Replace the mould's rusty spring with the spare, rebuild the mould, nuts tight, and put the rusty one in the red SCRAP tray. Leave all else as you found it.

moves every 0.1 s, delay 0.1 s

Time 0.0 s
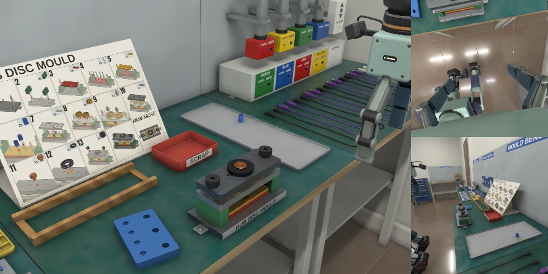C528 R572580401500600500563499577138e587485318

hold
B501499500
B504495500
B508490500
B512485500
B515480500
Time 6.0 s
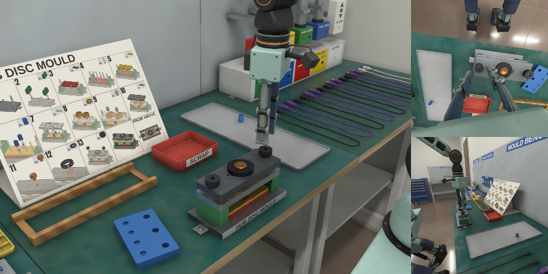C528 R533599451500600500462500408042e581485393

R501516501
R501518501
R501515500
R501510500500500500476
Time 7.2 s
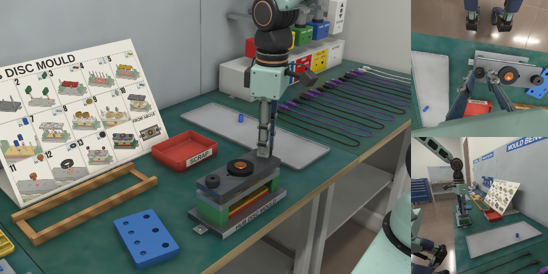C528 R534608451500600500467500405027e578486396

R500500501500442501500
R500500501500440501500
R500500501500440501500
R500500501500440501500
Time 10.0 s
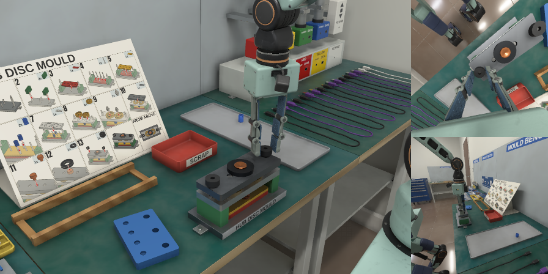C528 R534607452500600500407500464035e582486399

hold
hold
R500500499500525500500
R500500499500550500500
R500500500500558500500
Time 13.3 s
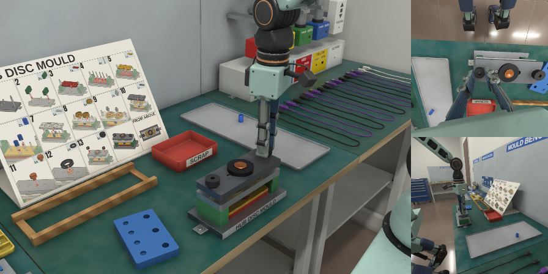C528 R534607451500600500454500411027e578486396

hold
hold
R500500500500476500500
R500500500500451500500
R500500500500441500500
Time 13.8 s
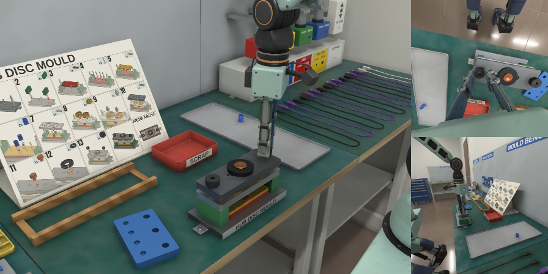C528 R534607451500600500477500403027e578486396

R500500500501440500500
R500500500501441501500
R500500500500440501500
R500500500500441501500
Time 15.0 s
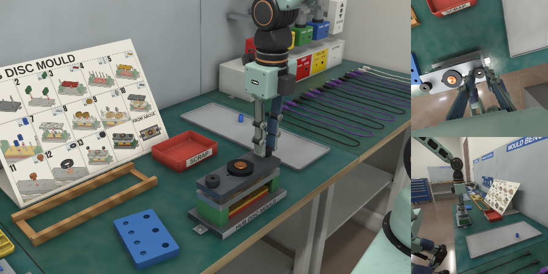C528 R533607451501600501564499577027e580486397

R500500500499441501500
R500500500499440501500
R500500500499440501500
R500500500500440500500
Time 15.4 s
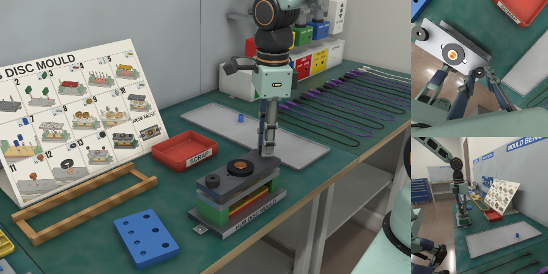C528 R534607451500600500470500595027e581486398

R500500500500440500500
R500500500500440500500
R500500500500441500500
R500500500500441500500
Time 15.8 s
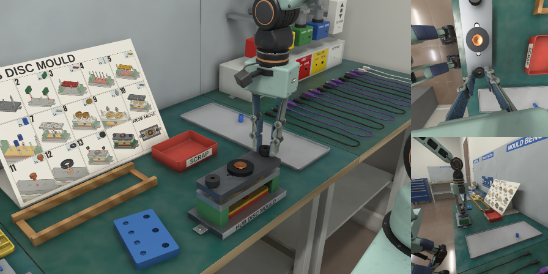C528 R534607451500600500411500546027e581486398

R500500500500442501500
R500500500500454501500
R500500500500469501510
R500500500500484501508
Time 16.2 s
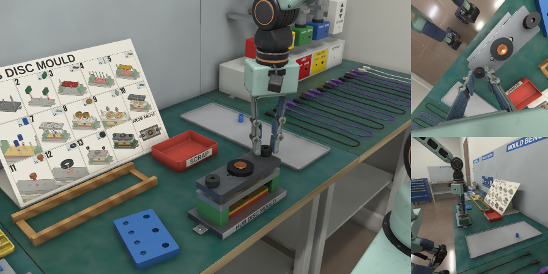C528 R534607451500600500405500469027e582486399

hold
R500500500500499500500
hold
hold
R500500500500525500500
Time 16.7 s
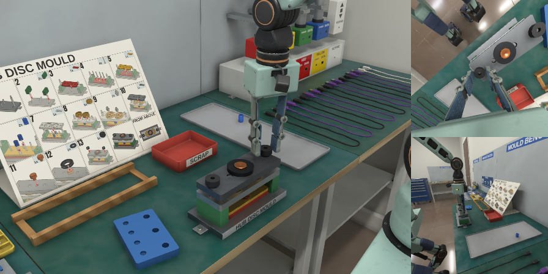C528 R534607451500600500407500464035e582486399

R500500500500550500500
R500500500500560500500
R500500500500559500500
R500500500500560500500
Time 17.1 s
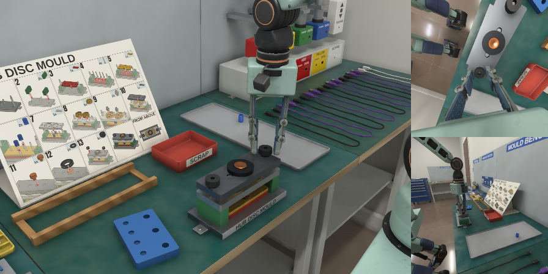C528 R534607451500600500405500532035e581486398

R500500500500560500500
R500500500499560500500
R500500500499560500500
R500500500500560499500
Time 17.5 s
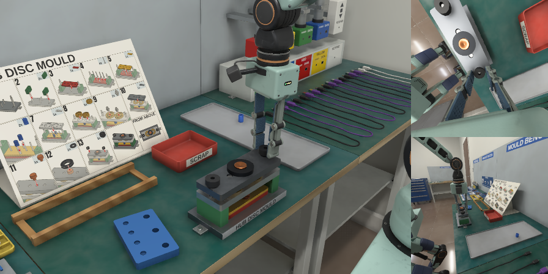C528 R534607451500600500456500590035e581486397

R500500500500560499500
R500500500500560500500
R500500500500559500500
R500500500500560500500
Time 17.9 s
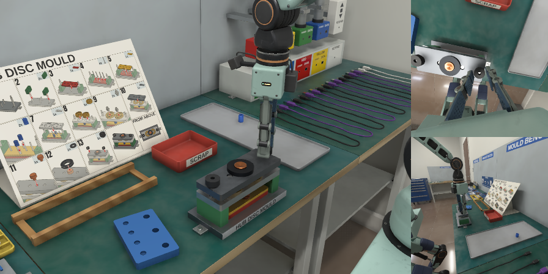C528 R534607451500600500542500591035e580486397

R500500500499559500500
R500500500499559500500
R500500500500559499500
R500500500500559499500
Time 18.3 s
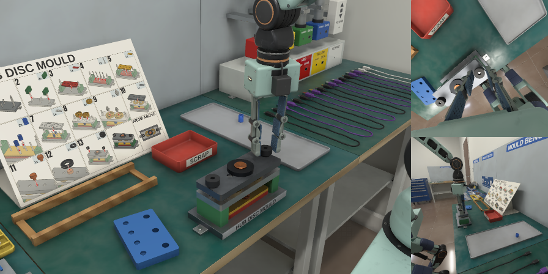C528 R534607451500600500599500513035e579486397

R500500500500560500500
R500500500500560500500
R500500500500559500500
R500500500500559500500
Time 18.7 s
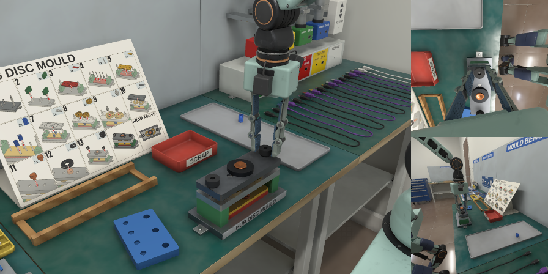C528 R534607451500600500579500439035e579486396

R500500500500560500500
R500500500500560499500
R500500500500557499500
R500500500500545500500
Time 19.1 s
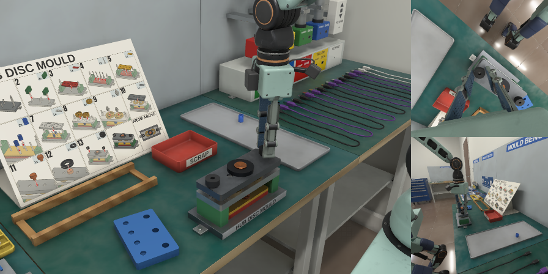C528 R534607451500600500493500400035e578486396

R500500500500531500483
R500500500500516500500
hold
hold
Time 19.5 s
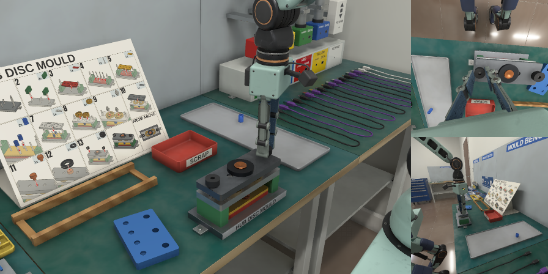C528 R534607451500600500455500411028e578486395

hold
hold
hold
hold
R500500500500475500500
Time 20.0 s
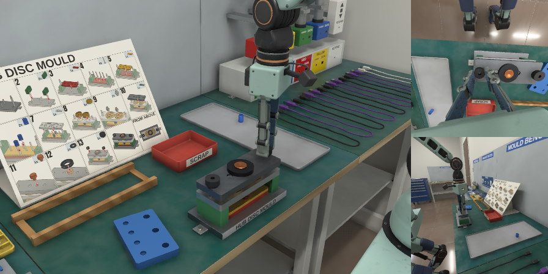C528 R534607451500600500455500411027e578486395

R500500500500450500500
R500500500500441500500e505500503
R500500500500440501500
R500500500500441501500
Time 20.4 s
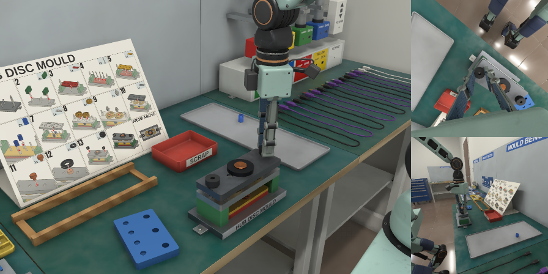C528 R534607451500600500533500406027e579486396

R500500500500440501500
R500499500500440501500
R500499500500441501500
R500499500500441501500
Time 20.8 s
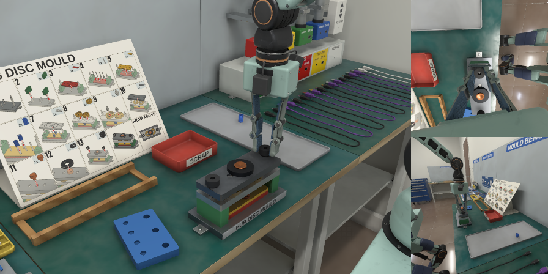C528 R534607451501600500594499467027e580486397

R500499500500440501500
R500499500500439501500
R500499500500441501500
R500499500500440501500
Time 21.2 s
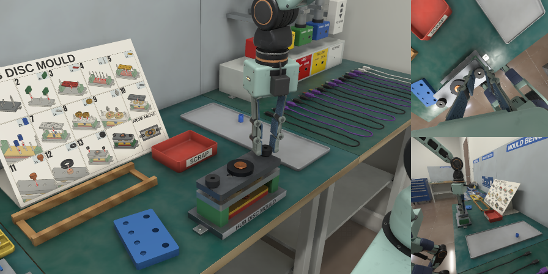C528 R533607451501600500590499543027e580486397

R500500500499441501500
R500500500499441501500
R500500500499440501500
R500499500499440501500
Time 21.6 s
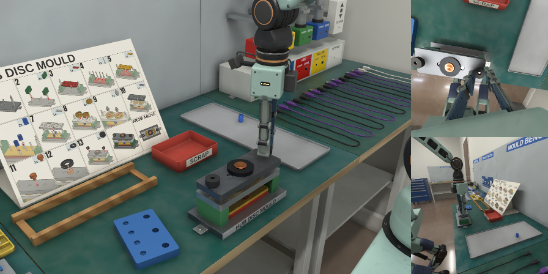C528 R533607451500600501512499599027e581486397

R500499500499441500500
R500499500500440500500
R500499500500440500500
R500499500500440500500
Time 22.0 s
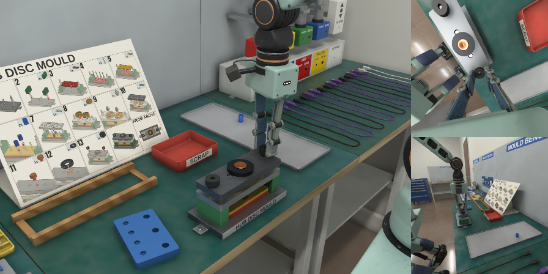C528 R533607451500600500439500579027e581486397

R500499500500441500500
R500499500500440500500
R500499500500442500500
R500499500500455500500
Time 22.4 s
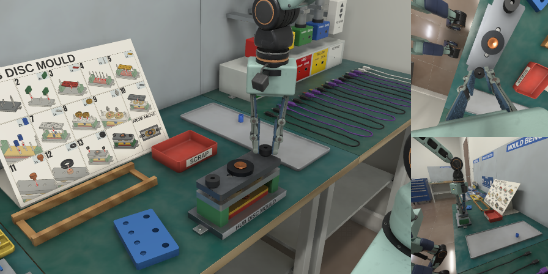C528 R534607451500600500400500502027e582486398

R500500500500470501510
R500500500500484500508
hold
R500500500
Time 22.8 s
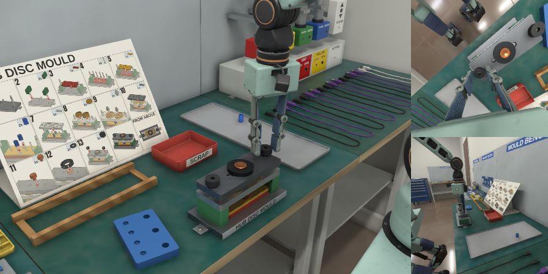C528 R533607451500600500407500464035e582486398

hold
hold
R500500500500525500500
R500500500500550500500
R500500500500559500500
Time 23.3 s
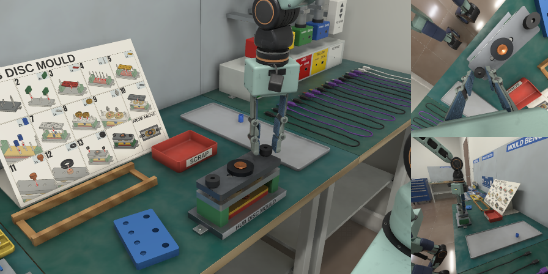C528 R534607451500600500401500488035e582486398

R500500500500560500500
R500500500500560500500
R500500500500560500500
R500500500499560500500
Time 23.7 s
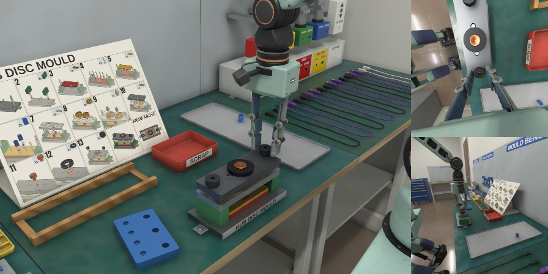C528 R534607451500600500429500570035e581486397

R500500500499559500500
R500500500500560499500
R500500499500560499500
R500500500500560500500
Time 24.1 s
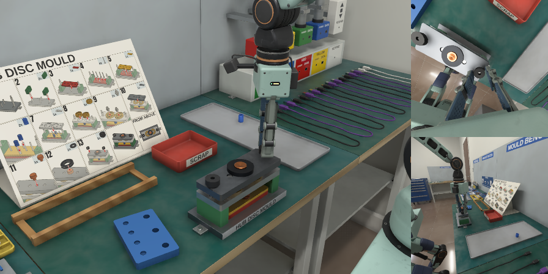C528 R534607451500600500510500599035e580486397

R500500500500559500500
R500500500500560500500
R500500500500559500500
R500500500500559500500
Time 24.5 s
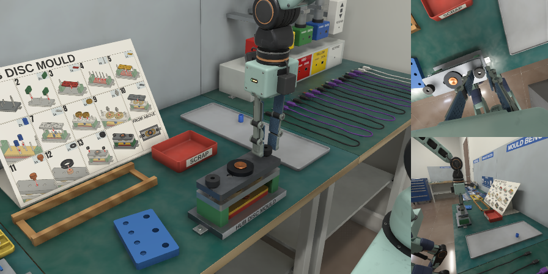C528 R534607451500600500584500554035e580486396

R500500500500559500500
R500500500499560500500
R500500500499560500500
R500500500500560499500
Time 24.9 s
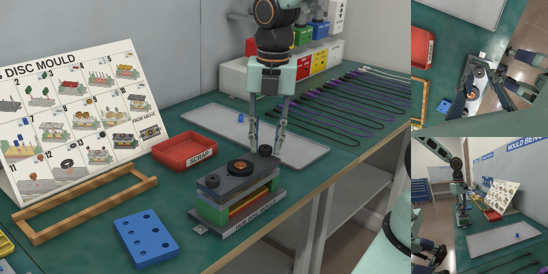C528 R534607451500600500595500470035e579486396

R500500500500560499500
R500500500500560500500
R500500500500560500500
R500500500500560500500
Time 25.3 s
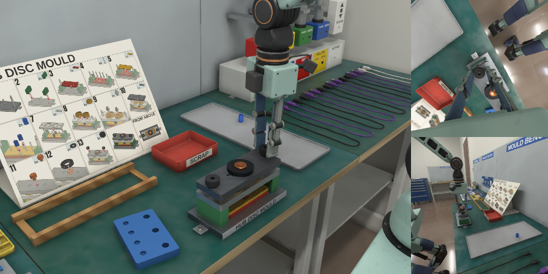C528 R534607451500600500536500407035e579486396

R500500500500557500500
R500500500500546500500
R500500500500532500483e502499502
R500500500500517500500
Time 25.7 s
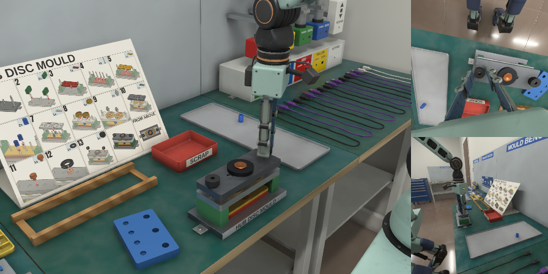C528 R533607451500600500462500408035e578486395

hold
hold
hold
hold
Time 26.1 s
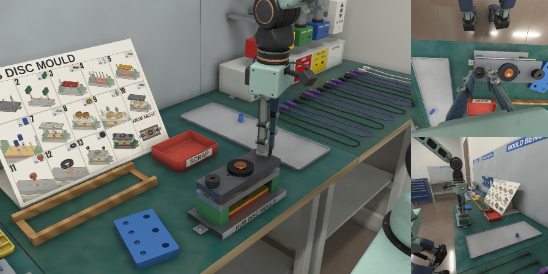C528 R534607451500600500453500412027e579486396

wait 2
R500500500500475500500
R500500500500450500500
R500500500500441500500
R500500500500441500500
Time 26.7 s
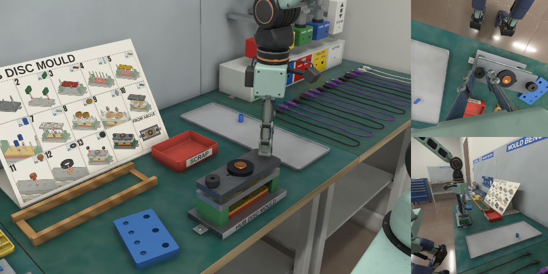C528 R534607451500600500499500400027e579486396

R500500500500440500500
R500500500500440500500
R500500500500440501500
R500500500500440501500
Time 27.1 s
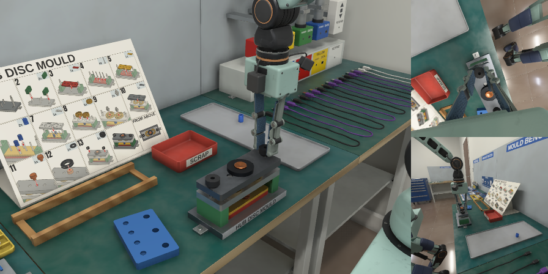C528 R534607451500600500577500436027e579486396

R500500500500440501500
R500500500500441501500
R500500500500440501500
R500500500500441501500
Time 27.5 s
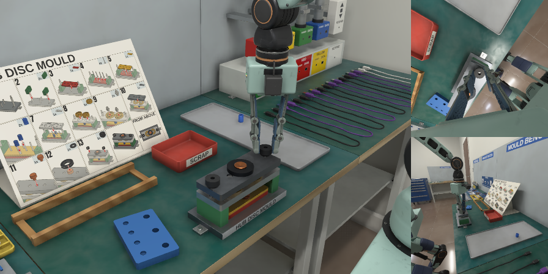C528 R533607451501600500598499520027e580486397

R500500500500440501500
R500500500500441501500
R500500500499441501500
R500500500499440501500
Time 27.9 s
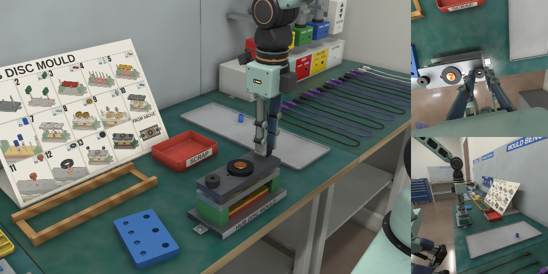C528 R533607451500600501556499583027e580486397

R500500500500440501500
R500500500500440500500
R500500500500441500500
R500500500500440500500
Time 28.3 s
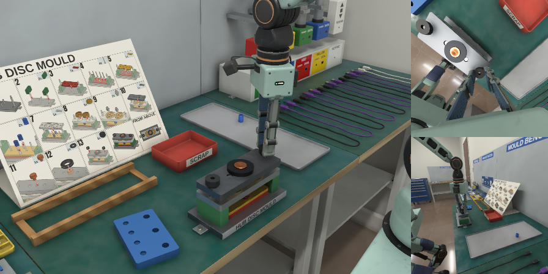C528 R533607451500600500460500592027e581486397

R500500500500440500500
R500500500500440500500
R500500500500439500500
R500500500500443501500
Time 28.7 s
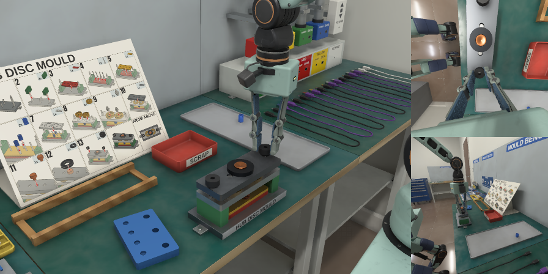C528 R533606451500600500403500525027e581486398

R500500500500455501500
R500500500500468500510
R500500500500483500508
hold
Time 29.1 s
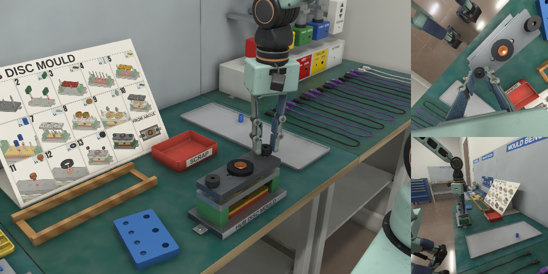C528 R534606451500600500405501469027e582486398

hold
R500500500500500501500
hold
hold
